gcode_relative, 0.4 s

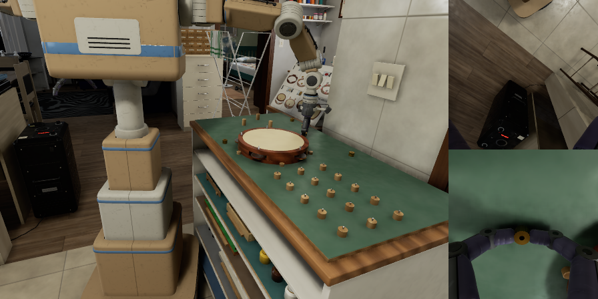R 51 -709 892, 0 0 -100, -90 43 0, 12, tips 0 -16 129, 0 13 130. L 266 319 1005, 0 0 -100, -87 49 0, 126, tips 0 101 126, 0 -101 129. Base. Camera -1025 -331 1290, 92 -3 -40, -2 -100 3

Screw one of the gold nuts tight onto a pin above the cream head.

T1 G91 G1 X0.3 Y0.1 Z7.5 A0.0 B0.0 C0.0 S0.0
T1 M100 (thumb) 0.0 -4.8 3.3
T1 M100 (index) 0.0 5.9 6.1
